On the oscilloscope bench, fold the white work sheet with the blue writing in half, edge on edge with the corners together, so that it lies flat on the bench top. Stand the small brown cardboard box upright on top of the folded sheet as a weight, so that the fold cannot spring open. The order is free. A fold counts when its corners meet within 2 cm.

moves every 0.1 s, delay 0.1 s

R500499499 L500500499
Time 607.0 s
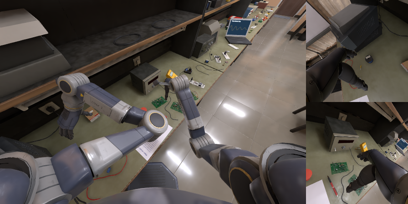C554 R524632364490599510505491599096t515488623i521606624m504606625r487607622l472604602e558630277 L414619301497599517564489576096t515512623i521394624m504394625r487393622l472396602e501593285

Lt507496501i500497499m500499500
Lt537474501i501491496m500491499r500496499
Lt558443487i503475486m500478495r499487495l497496497
Lt551418467i505469479m500461482r497472485l494491493
Lt512411453i505470475m500464479r496469480l490484486
Lt487436463m501480487r496478484l491484485
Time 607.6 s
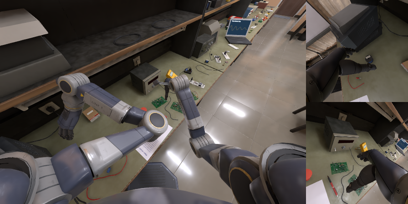C554 R524632364490599510505491599096t515488623i521606624m504606625r487607622l472604602e558630277 L414619301497599517564489576075t573462613i524373613m504371620r486379616l470394601e501593285

Li501494493m501491492r498489489l493487486
Lt486488493i500497496m500496496r499495495l497494493
Lt492495498l498496495
Rt507504501i500503499m500501500 Ll499498497
Rt537527501i501509496m500509499r500504499 Lr500500499
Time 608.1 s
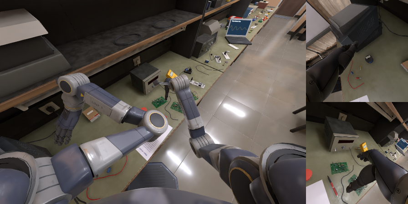C554 R524632364490599510505491599096t515488623i521606624m504606625r487607622l472604602e558630277 L414619301497599517564489576029t558398575i526359601m504347602r483355597l461379588e501593285

Rt558557487i503525486m500522495r499513495l497504497 Lr500499498l499498497
Rt551582467i505531479m500539482r497528485l494509493
Rt512589453i505530475m500536479r495531480l490516486 Lr500499498
Rt487563463l491516485
Rt479533481i501506493m501510491r498511489l493513486
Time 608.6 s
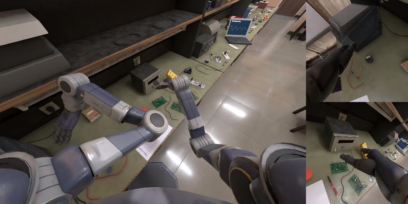C554 R524632364490599510505491599066t578553605i525633608m504637615r486627613l468608600e558630277 L414619301497599517564489576028t556396575i526359601m504347602r483356599l460379588e501593285

Rt487511495i500503496r499505495l497506493
Rt492505498r500503497l498504495
Rl499502497
Rt497502499 L500500500500502500500
Rl499502497 L499501501500504499500
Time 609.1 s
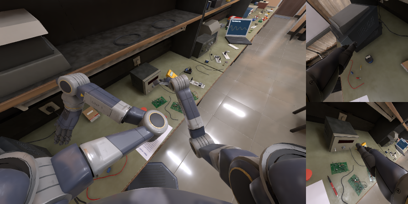C554 R524632364490599510505491599029t557603575i526641601m505654602r482645598l460622587e558630277 L414619301497599517564489576028t556396575i526359601m504347602r483358601l460379587e501593285

Rt501500499 L499503503500506498500e497506500
Rt499500500 L500505504499509498500
Rt501500500 L500506506499512498500e496510497
Rt499500500 L499506507499514497500e494513498
L499507508498516497500e493514498
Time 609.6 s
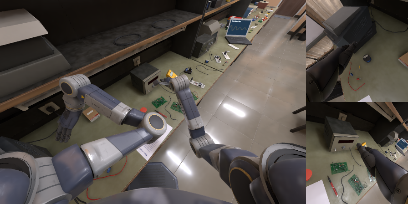C554 R524632364490599510505491599028t556604575i526641601m505654602r482645598l460621587e558630277 L414621304503599515574488566028t556396575i526359601m504347602r483358601l460379587e500596284

L500509509497519497500e493515496
L500510510497522497500e491517494
L500510511497524497500e490519494
L500511510496527497500e489520493
L500513510495529498500e488520491
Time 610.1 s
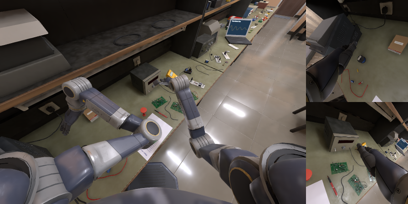C554 R524632364490599510505491599028t555604574i526641600m505654602r482645598l460621587e558630277 L414626309513599507593486534028t556396575i526359601m504347602r483358601l460379587e495605281

L500513510495531498500e487521490
Rl500502497 L501514509494533499500e485522488
L501514508493536500500e485522487
L501515507492538500500e484521486
L500516506491539501500e482521485
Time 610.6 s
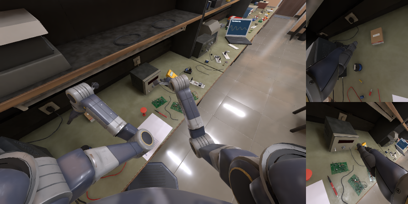C554 R524632364490599510505491599028t555604574i526641600m505654602r482645598l460621587e558629277 L415634314513598485595483475028t556396575i526359601m504347602r483358601l460379587e488617275

L500517504491540502500e481521483
L500517503491541502500e480520481
L500517502491542503500e479518480
L500517500491543503500e479517479
L500518498491544504500e478517478
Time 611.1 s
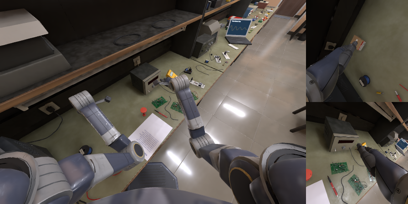C554 R524632364490599510505491599028t555604574i526641600m505654602r482645598l460621588e558630277 L414643316493594466559477422028t556396575i526359601m504347602r483358601l460379587e477628265

L500518498492544505500
L500519498493545505500
L500520498495545506500
L502519499498539506500e468511463
L505517500502528503500e466508462
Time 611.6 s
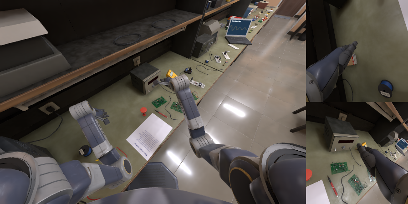C554 R524632364490599510505491599028t555604574i526641600m505654602r482645598l460621587e558629277 L413654316453585477477463410028t556396575i526359601m504347602r483358601l460379587e464636250

L508518498504518500500
R500500499 L512519494505513497500
L517519490504511494500e473497460
L520520485503509493500e477493462
L521521480501507491500e479491463
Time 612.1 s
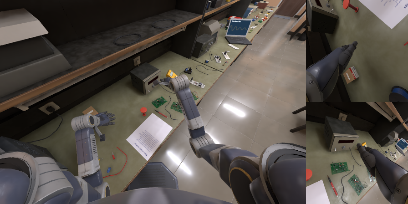C554 R524632364490599510505491599028t555604574i526641600m505654602r482645598l460621587e558629277 L417663316448585500447467422028t556396575i526359601m504347602r483358601l460379587e446638228

L522521476500506490500e481489465
L523519474499505489500e483487467
L523517472498503489500
L522515471497501489500
L521514471497500489500
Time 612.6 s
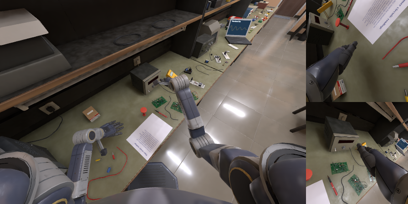C554 R524632364490599510505491599028t555604574i526641600m505654602r482645598l460622587e559629277 L431676303466594505432479429028t556396575i526359601m504347602r483358601l460379587e436631209

L519511472497500489500
L517509474496499490500e491485481
L515507476496498492500e491486484
L514506478497498493500e494488486
L512504482497498493500e497490488
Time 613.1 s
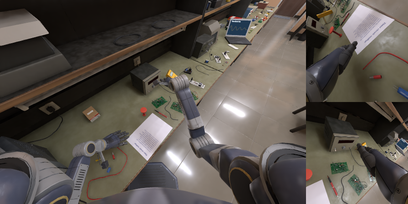C554 R524632364490599510505491599028t555604574i526641600m505654602r482645598l460622587e558630277 L442682288484599498430488430028t556396575i526359601m504347602r483358601l460379587e431623197

L509502485498499494500e497492492
L507502488498499496500e498494494
L504501493
L502500496
L501500498500500499500
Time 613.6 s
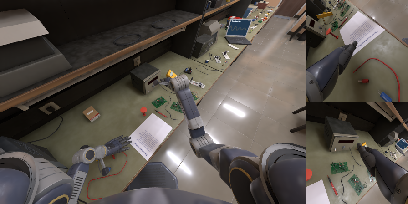C554 R524632364490599510505491599028t555604574i526641600m505654602r482645598l460622587e558629278 L447684281493600494431491428028t556396575i526359601m504347602r483358601l460379587e430618192

hold
hold
R504507479500496499500
R508515458499491498500
R510518451499490497500l500502497
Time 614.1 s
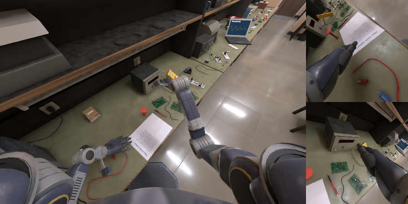C554 R525633361491599509502491600029t555604574i526641600m505654602r482645598l460622587e559631274 L447684280494600494431491428028t556396575i526359601m504347602r483358601l460379587e430618191

R510519452499491497500l500502498
R510521453499491498500l500501498
R509522455499491498500
R509523455499492498500l499501498
R509523455498492498500l499500500
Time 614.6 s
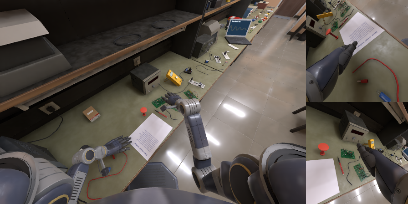C553 R529643338493600507486492599029t555604574i526641600m505654602r482645598l460623585e557639245 L447684281494600494431492428028t556396575i526359601m504347602r483358601l460379587e430618192

R509524455498492498500 L500499499
R509525455499492498500l500499501
R509525455499492498500
R509526456498492498500
R509527457498492498500
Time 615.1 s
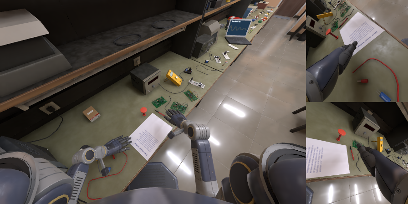C553 R535658311497600504469495595029t555604574i526641600m505654602r482645598l460622585e547632211 L447684281494600494431492428028t556396575i526359601m504347602r483358601l460379587e430618192

R509527457499492498500
R509527458499492498500
R509528458498491498500e504472469
R509529458498490499500
R508530459498490498500
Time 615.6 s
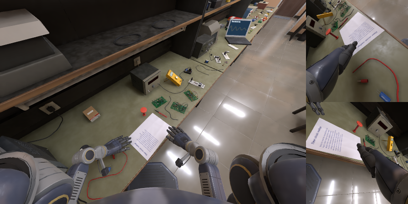C553 R539673287500600501454499589029t555604574i526641600m505654602r482645598l460623585e545616189 L447684281494600494431492428028t556396575i526359601m504347602r483358601l460379587e430618192

R508531460497489498500
R508531462497487498500
R507530469497485498500
R505526478497485498500
R502515489498491498500
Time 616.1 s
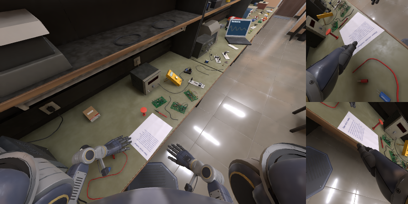C553 R543690266503600497435504576029t555604574i526641600m505654602r482645598l460623585e559606180 L447684281494600494431492428028t556396575i526359601m504347602r483358601l460379587e430618192

R500505497499497499500
hold
hold
L503510505
L505520511
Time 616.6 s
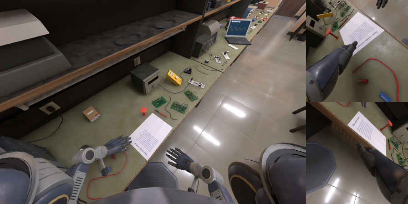C553 R544694263505600496429507570029t555604574i526642600m505654602r482645598l460623585e562607181 L447684281494600494431492428028t556396575i526359601m504347602r483358601l460379587e430618192

Ri500501499 L505522511500500501500
L504520508
L500515503
Ri500501498 L497510498
L496508495
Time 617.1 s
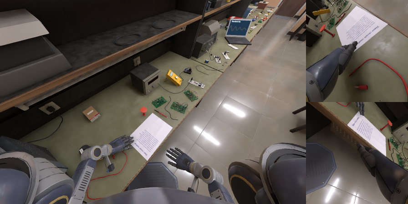C553 R544694263505600495429507570029t555604574i526642599m505654602r482645598l460623585e562607181 L448694285493600494431491428028t556396575i526359601m504347602r483358601l460379587e431623197

L497507495
Ri500500499 L505505492500501500500
L513503488499503500500
Ri500501499 L516501486499504500500i501497496m501503503
Ri501504495 L516501486499504501500i501497495m502503504r500497495
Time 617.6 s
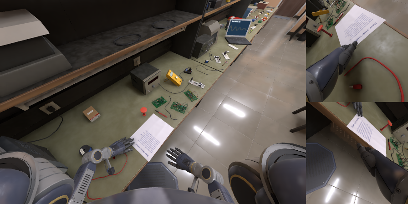C553 R544694263505600496429507570027t555604574i526639602m505654602r482645598l460623585e562607181 L450697282494600495430492429030t556396575i526359600m503344599r483358601l460379587e430621195

L510501491i501497496m502504504r499496494
hold
Li500498497m502504505r500497496
Lm502504505r500498497
R500502501e496502501 Lm502505506
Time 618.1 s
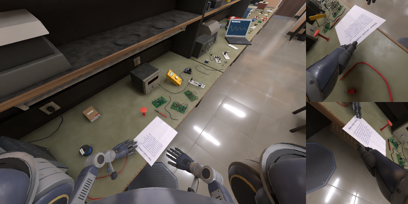C553 R544694263505600496429507570028t555604574i526640601m505654602r482645598l460623585e562607181 L454697278494600495428492431029t556396575i526359600m504345600r482357600l460379587e429619193

R499516503
R497529505500499500500 L500502499r500498497
R494528509 Lm501505506
R489519512
R485508514 Lm501505506l500498497
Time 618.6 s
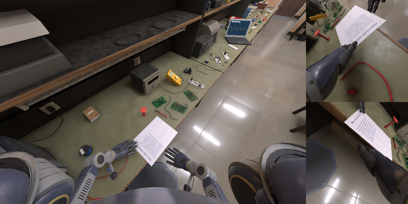C553 R542703266505600496428507569028t555604574i526640601m505654602r482645598l460623585e562613186 L454697278494600495428492431029t556396575i526359600m504346601r483358601l460379587e429619193

R485498514
R490487510 Lm501506506
R496480504
R499476501
R497474503499500500500
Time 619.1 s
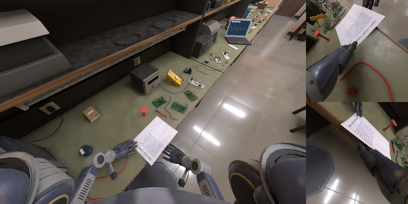C553 R537699271505600496428507569028t555604574i526640601m505654602r482645598l460623585e559616188 L454697278494600496428493431029t556396575i526359600m505346601r483358601l460379588e429619193

R495473505
R493473506499500499500
R491473508
R489474509499500499500e490505504
R488475511499501499500
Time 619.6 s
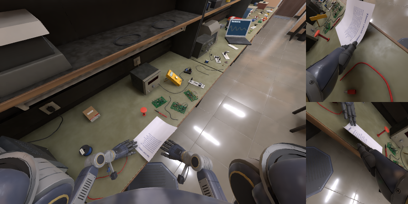C553 R533684275506600494428508569028t555604574i526640601m505654602r482645598l460623585e556614187 L454697278494600496428493431029t556396575i526359600m504346601r483358601l460379588e429619193

R486477512499501499500
R484479514499501499500
R483481515499501499500
R481485516499502499500i500503496 Lm501506507
R480489517499502499500
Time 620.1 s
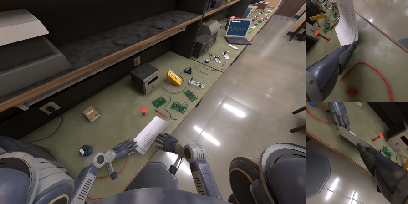C553 R524672282509599492430512571028t555604574i526640601m505654602r482645598l460623585e553620193 L454696278494600496428493431029t556396575i526359600m504346601r483358601l460379588e429619193

R479493518499501499500
R478497519499501500500
R479502518
R480507517500501500500 Lm500507507
R483511514500502500500
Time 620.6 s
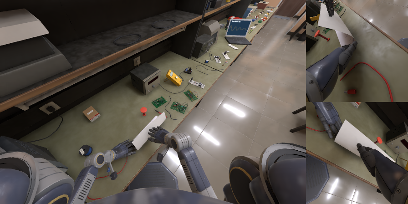C553 R513671292510599490432514572028t555604574i526641601m505654602r482645598l460623585e553630208 L454696278494600496428493431029t556396575i526359600m505346602r483358601l460379588e429619193

R486515512 Lm500507506
R488518510
R491518508
R495511504
Lm500506507
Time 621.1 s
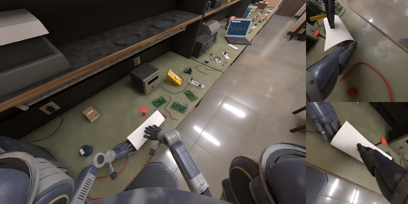C553 R506680298510599490433514573028t555604574i526641601m505654602r482645598l460623585e554634217 L454696278494600496428493431028t556396575i526359600m504347602r483358601l460379588e429619193

hold
hold
hold
hold
R503508497
R505515495
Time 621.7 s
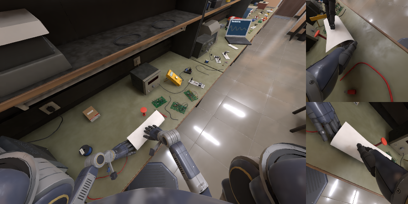C553 R506680298510599490433514573028t555604574i526641601m505654602r482645598l460623585e554634217 L454696278494600496428493431028t556396575i526359600m504347602r483358601l460379588e429619193

R504518496
R502518498
R502518499
R501517499 Lm501506507
R502514498
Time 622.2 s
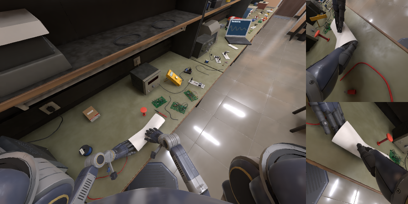C553 R507689296510599490433514573028t555604574i526641601m505654602r482645598l460623585e554633214 L454696278494600496428493431028t556396575i526359600m504347602r483358601l460379587e429619193

R503511497
R504510496
R504509496
R503506497 Lm500506506
Rm499498503
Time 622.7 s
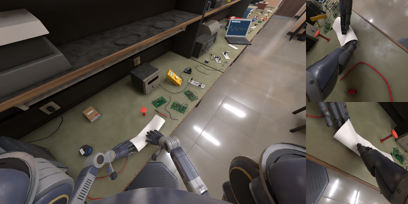C553 R509695295509599491433513573029t555604574i526641600m505655600r483645597l460623585e554632212 L454696278494600496428493431028t556396575i526359600m505347602r483358601l460379587e429619193

R501502499m499496504
Ri501503496
Rm499495505
Rm499495506 Lm500505506
Rm499494506
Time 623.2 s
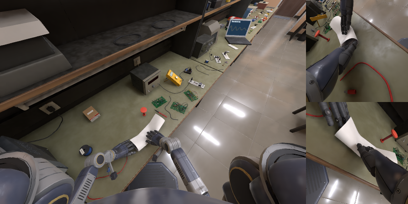C553 R509696294509599492433512573029t555604574i526641600m505656599r483645597l460623585e554632211 L454696278494600496428493431028t556396575i526359600m504347602r483358601l460379587e429619193

Ri501503495m499494507 L501500499
Ri500503496m499494507 L504495503
Ri500500499m499494507 L503491502m501505505
Rm499494507 L495491493m501503502
Rm499493507 L485492484m500497496
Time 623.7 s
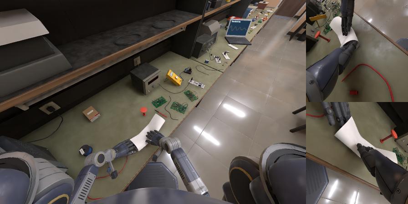C553 R509695294508599492433512573029t555604574i526640601m504655600r483645597l460623585e554632211 L455694278493600495427491432026t556396575i526359600m505352608r483358601l460379587e430619193

Ri500504495m499493508 L479494478m500495494
Ri501505494 L481493476499499499500
Ri501505493 L491487477498496497500
Ri501503496 L504482479496492496500m500499499
Ri500500499 L518476482494488494500
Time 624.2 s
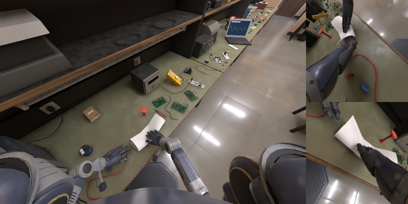C553 R509695295508599492433511573029t555604574i527642599m504654601r483645597l460623585e554632211 L448688267497600492430492429028t556396575i526359600m505347602r483358601l460379587e427609184

L525473484493486493500
Ri500500499m499493507 L527473486492485492500
Ri500500499 L528477490493485491500
Ri500504495m499493508 L529484498494486490500
L528491506495486490500
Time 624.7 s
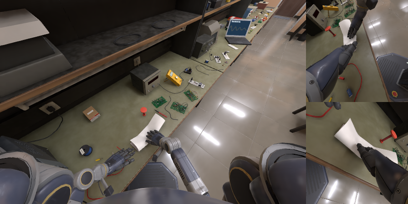C553 R509695295508599492433511573027t555604574i526639603m504653602r483645597l460623585e554632211 L462675259515597481451491414028t556396575i526359600m505347602r483358601l460379587e438599175

Ri501505493 L528496512495486490500
Rm500493507 L529499514495486489500
Ri501503496 L529500515496486489500
L529500515496486489500
L529500514496486489500
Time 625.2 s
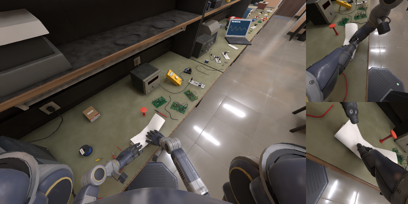C553 R509695295508599492433511573028t555604574i527641600m504653602r483645597l460623585e554632211 L478673265539590480474490404028t556396575i526359600m505347602r483358601l460379587e449604177

L528500514496486489500
L528501513496486489500
L526504512497487491500
L521512508497491494500
L515519505499496497500
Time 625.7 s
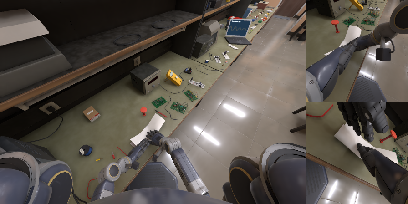C553 R509695295508599492433511573028t555604574i527641600m505653602r483645597l460623585e553632211 L494674272560579486496485401028t556396575i526359600m505347602r483358601l460379587e460607180

L511525502500499499500
L508527500e500509507
Rt500501499 L506525497e499507506
Rm497491509 L505524493m497502502
Ri501503496m496490511 L502521489i499503503m496502503
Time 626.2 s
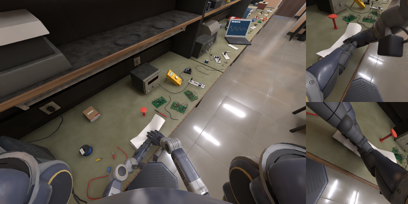C553 R510696295508599492433511574031t555603577i526641600m507656598r483645597l460623585e553632211 L498685274561578491500488401032t556396575i528354594m508344598r483358601l460379587e461611183

Rt501502497i501503496m495489512 L498518484i498504504m495502504
Ri502502496m496487514 L493515478i496504504m494505507
Ri503500498m497486515 L488512473i495505505m494505507
Rt497505494i504500497m499485516 L484510470i494506506m493507509
Rt492508493i504500497m503484517 L485509472i493507507m490507509
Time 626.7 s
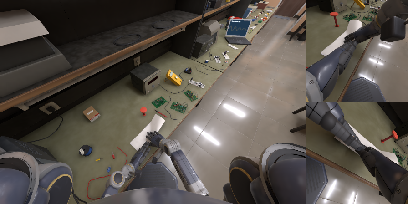C553 R509697293510599494432511572039t568595578i524643598m499657597r483645597l460623585e553631209 L494688268561579492499491400035t556396575i535352590m511341595r483358601l461379587e453609180

Rt487511493i504502495m505484517 L492509480i492508508m488508511
Rt486509495i500501500m504485515 Li494503504m494510512
Rt495502501i499501501m502488511 L500502498i498499500m501501501r497498497l499499498
Rt499499502i498499503m502489510 Li500498500m504498498
Rt501498502i499499502m501490509 Li502499500r496498497
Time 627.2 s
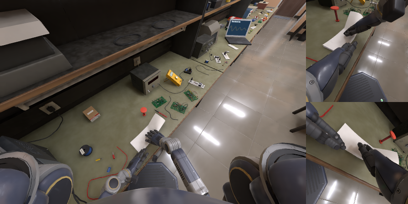C553 R509695295508599494433510573027t555606572i528645595m505651605r483645597l460623585e553632211 L491690262561579488498487401028t556396575i525358597m501349605r485356599l461378586e450606178

R500501499t500499502m500491509 Li501499500r495498497l498499498
R497494502t500500501m500491508 Ll498499497
R497490503494498500500i500500499m500493507 Lr494499497l497499497
R501488501489496504500t498500500m500497503 Lr494499496l497499497
R505487498486494507500t501500500i500499500m500503498 Ll497500497
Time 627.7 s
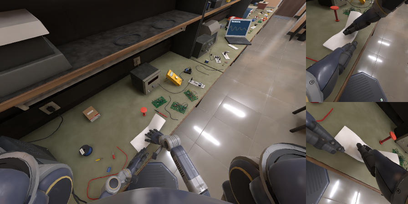C553 R508692295507599488431514571024t556604574i527644597m505644612r483645597l460623585e554633213 L491690262561579488498486401030t556396575i526356597m504346602r484355598l461378586e450606178

R506488497485493509500t499500500i500500501m500508492 Li500500499r494497494l498499496
R506488496485493509500t501500500i500500501m500508491 Lr496500498l498499496
R505488496485493509500m500505494 Li501500500r497502500l498500497
R505488496485494509500i500500499m500503496 Lr499504504
R506489496486494509500i500501498 Li500500501r499503504
